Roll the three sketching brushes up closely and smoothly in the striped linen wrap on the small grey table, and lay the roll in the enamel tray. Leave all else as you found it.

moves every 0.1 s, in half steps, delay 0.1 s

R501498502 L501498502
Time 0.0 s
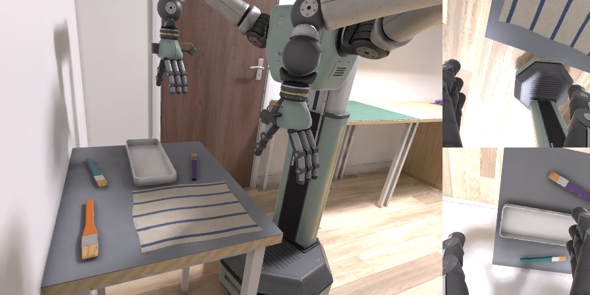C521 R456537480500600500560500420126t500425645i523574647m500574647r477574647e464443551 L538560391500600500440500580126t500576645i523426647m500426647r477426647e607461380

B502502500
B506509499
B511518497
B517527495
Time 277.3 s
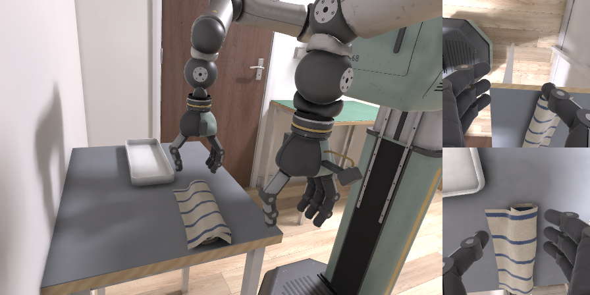C521 R489575406500600500595500532067t500456645i523542647m500542647r477542647e500473474 L535565347500600500408500462063t500541645i523461647m500460647r477460647e588463304

R540510421498504501500
R535516431498504501500
R526516450
R518514465500502500500
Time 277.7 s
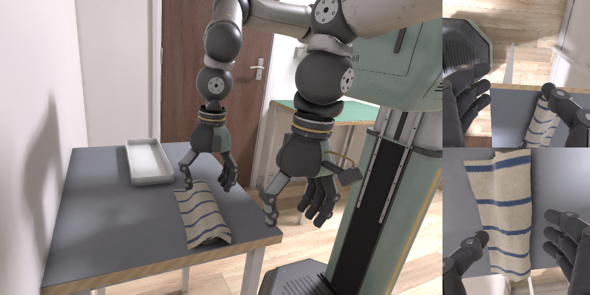C521 R497578389500600500595500530068t500456645i523542647m500542647r477542647e504477458 L535565347500600500408500462063t500541645i523461647m500460647r477460647e588463304

R509508482
hold
hold
hold
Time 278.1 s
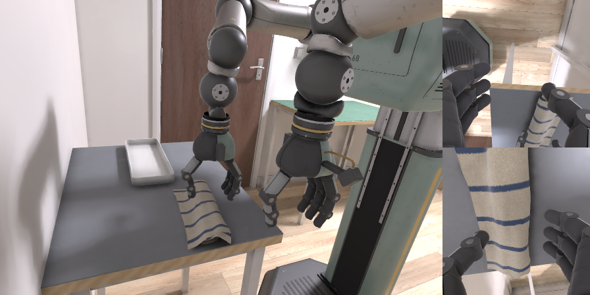C521 R499579385500600500596500529068t500456645i523542647m500542647r477542647e506479452 L535565347500600500408500462063t500541645i523461647m500460647r477460647e588463304

hold
hold
R501512502
R501526502
R501534502
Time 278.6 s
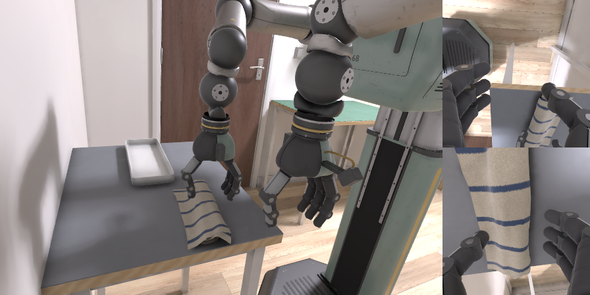C521 R498580385500600500596500529068t500456645i523542647m500542647r477542647e506479452 L535565347500600500408500462063t500541645i523461647m500460647r477460647e588463304

R501534502t500502500i500498500m500498500r500498500
R501530502t500505500i500495500m500495500r500495500
R501520502
R501512504t500505500i500495500m500495500r500495500
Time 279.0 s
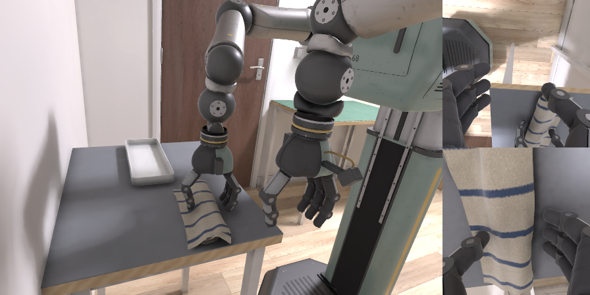C521 R498588385500600500596500529064t500458645i523540647m500540647r477540647e507484451 L535565347500600500408500462063t500541645i523461647m500460647r477460647e588463304

Rt500505500i500495500m500495500r500495500
R503500501t500505500i500495500m500495500r500495500
R502498499t500505500i500495500m500495500r500495500
Rt500505500i500495500m500495500r500495500
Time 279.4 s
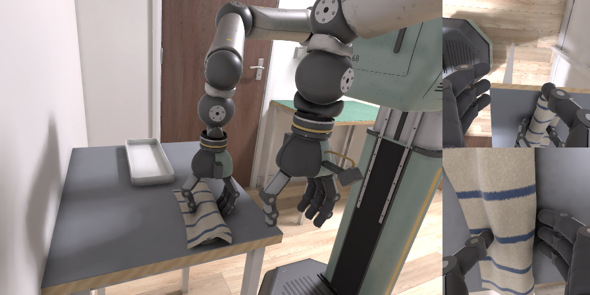C521 R498590385500600500596500529053t500463645i523534647m500534647r477534647e507485451 L535565347500600500408500462063t500541645i523461647m500460647r477460647e588463304

Rt500505500i500495500m500495500r500495500
Rt500505500i500495500m500495500r500494500
Rt500505500i500495500m500495500r500494500
Rt500505500i500495500m500495500r500494500
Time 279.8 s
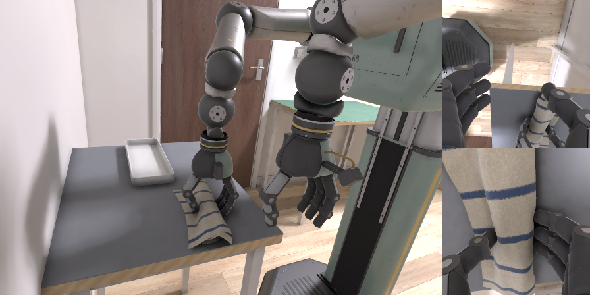C521 R498590385500600500596500529043t500468645i523529647m500528647r477529647e507485450 L535565347500600500408500462063t500541645i523461647m500460647r477460647e588463304

Rt500505500i500495500m500495500r500494500
Rt500505500i500495500m500495500r500494500
Rt500505500i500494500m500495500r500494500
Rt500503500i500494500m500494500r500494500
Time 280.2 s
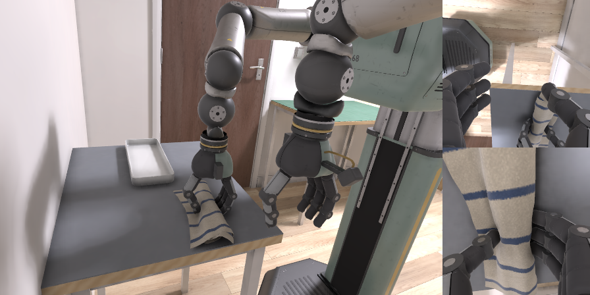C521 R498590385500600500596500529034t500472645i523524647m500524647r477522647e507485450 L535565347500600500408500462063t500541645i523461647m500460647r477460647e588463304

Rt500501499i500493499m500494499r500493499
Ri500493499m500493499r500492499
Rt500502499i500493499m500493499r500492499
Rt500502499i500493499r500493499
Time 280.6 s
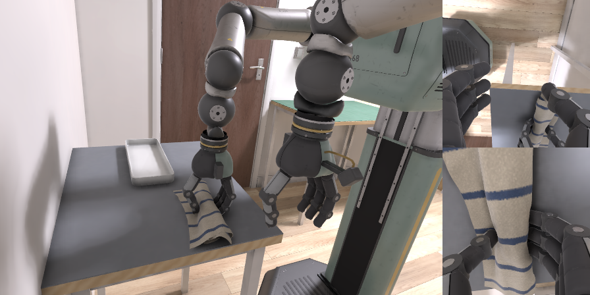C521 R498590385500600500596500529033t500468646i523520647m500519647r477518648e507485450 L535565347500600500408500462063t500541645i523461647m500460647r477460647e588463304

Rt500502499i500493499m500494499r500492499
Rt500502500m500494500r500492499
Rt500501500i500494500m500494500r500492499
Ri500494499m500494499r500496498
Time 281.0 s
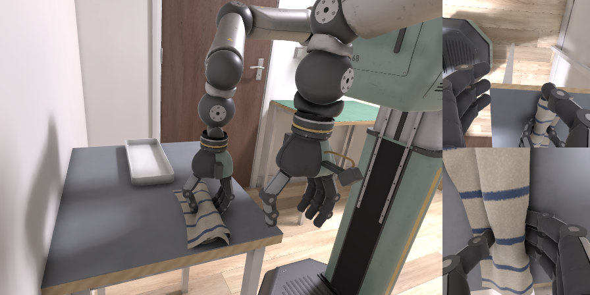C521 R498590385500600500596500529033t500465646i523515647m500515647r477514648e507485450 L535565347500600500408500462063t500541645i523461647m500460647r477460647e588463304

Rt500501499i500493499m500492499
Ri500493499r500498499
Rt500501499i500493499m500493499
Rt500501500i500493500m500492499
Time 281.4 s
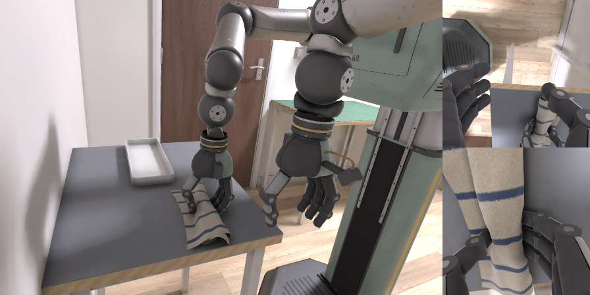C521 R498590385500600500596500529032t500462645i523511647m500511648r477512647e507485450 L535565347500600500408500462063t500541645i523461647m500460647r477460647e588463304

Rt500501500i500493499m500492499
Rt500501500i500492499m500492499
Ri500497498m500496498r500498499
Rt500506499i500496498m500495497r500497499
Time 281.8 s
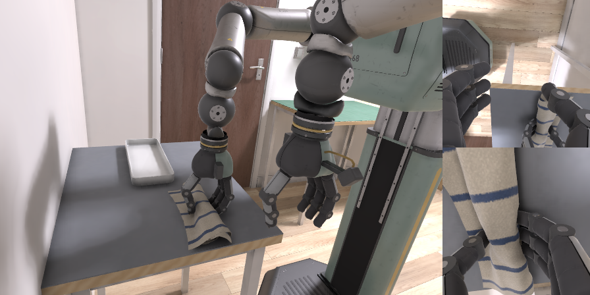C521 R498590385500600500596500529031t500459645i523506648m500507648r477511647e507485450 L535565347500600500408500462063t500541645i523461647m500460647r477460647e588463304

Rt500511498i500495497m500494496r500495498
Rt500513498i500494497m500493497r500495498
hold
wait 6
R501486504
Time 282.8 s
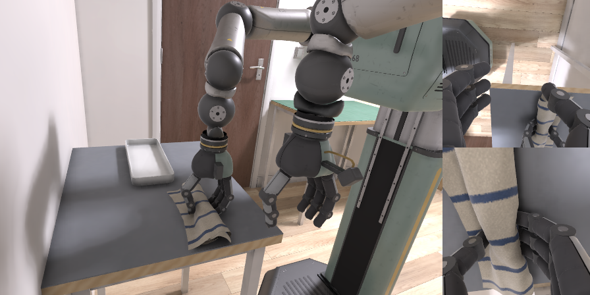C521 R498590385500600500596500529030t500459645i523505647m500507647r477510646e507485450 L535565347500600500408500462063t500541645i523461647m500460647r477460647e588463304

R501470504
R503456503
R506448505
R510444505
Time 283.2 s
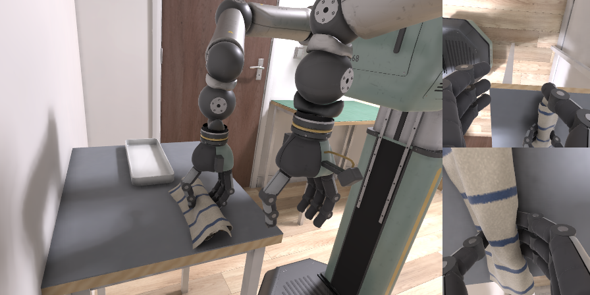C521 R498585385500600500596500529030t500459645i523505646m500507647r477509646e506482452 L535565347500600500408500462063t500541645i523461647m500460647r477460647e588463304

R513450509e497466509
R513458509e500464506
R513470507e501470504
R509482503
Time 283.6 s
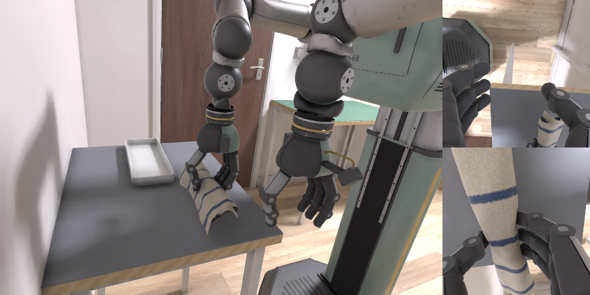C521 R501574386500600500596500529030t500459645i523505646m500507647r477509646e505475454 L535565347500600500408500462063t500541645i523461647m500460647r477460647e588463304

hold
hold
hold
hold
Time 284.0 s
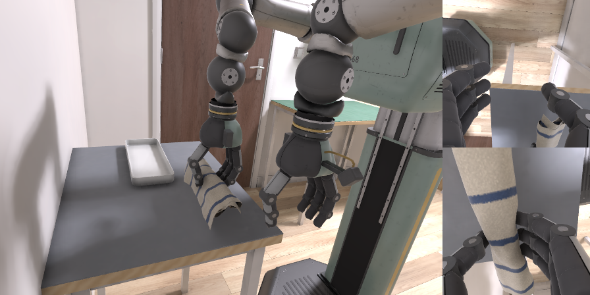C521 R502572386500600500596500529030t500459645i523505646m500507647r477509646e506472454 L535565347500600500408500462063t500541645i523461647m500460647r477460647e588463304

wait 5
R501498504
R499498509
R494498523
R488498541
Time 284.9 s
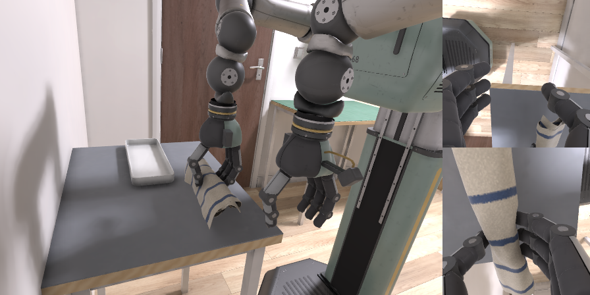C521 R501572387500600500596500529030t500459645i523505646m500507647r477509646e505473455 L535565347500600500408500462063t500541645i523461647m500460647r477460647e588463304

R481498560
R476498572
R473496582
R471496589
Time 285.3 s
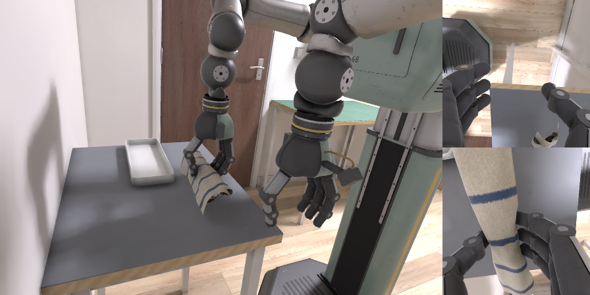C521 R497572400500600500596500529030t500459645i523505646m500507647r477509646e502472466 L535565347500600500408500462063t500541645i523461647m500460647r477460647e588463304

R470498591
R470500593
R470500591e498492576
R469500589
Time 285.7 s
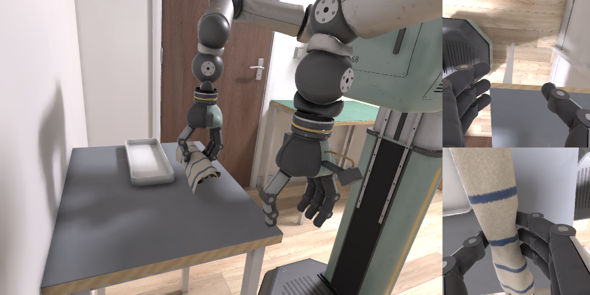C521 R490572420500600500596500529030t500459645i523505646m500507647r477509646e500471484 L535565347500600500408500462063t500541645i523461647m500460647r477460647e588464304

R468502587
R466506588
R464506587
R465506584
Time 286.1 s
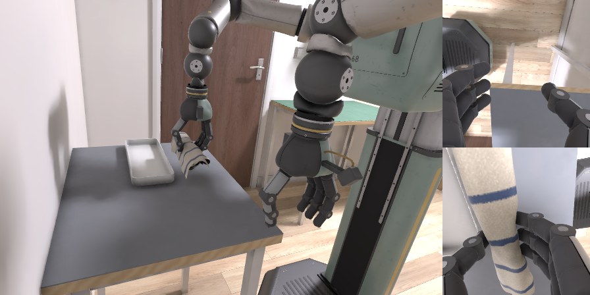C521 R483573439501600500596499529030t500459645i523505646m500507647r477509646e501470501 L535565347500600500408500462063t500541645i523461647m500460647r477460647e588463304

R471506576501502502500e513498550
R474506565
R481504548
R487502533
